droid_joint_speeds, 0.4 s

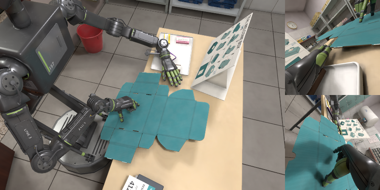R joints 25 31 -60 119 11 -57 6, 412 -17 816, 41 -4 -91, 49 86 18, 72, tips 15 -14 122, 15 102 125, 6 44 75, -10 40 66, -21 39 60. L joints 34 35 -32 46 120 -61 -95, 557 263 760, 23 -44 -87, -47 73 -50, 29, tips 55 -104 74, 27 -143 96, 5 -153 102, -17 -145 97, -40 -121 88. Torso joints 428. Base. Camera 605 -506 1759, -14 53 -83, 97 26 0

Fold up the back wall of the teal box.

[0.08, 0.00, -0.01, 0.09, 0.06, -0.14, -0.04, 0.51, 0.000, 0.000, 0.000, 0.000, 0.000, 0.000, 0.000, 0.000, 0.000, 0.000, 0.000, 0.000, 0.000, 0.000, 0.000, 0.00, 0.00, 0.00, 0.00, 0.00, 0.00, 0.00, 0.69, 0.000, 0.000, 0.000, 0.000, 0.000, 0.000, 0.000, 0.000, 0.000, 0.000, 0.000, 0.000, 0.000, 0.000, 0.000, 0.000, 0.000, 0.000, 0.000]
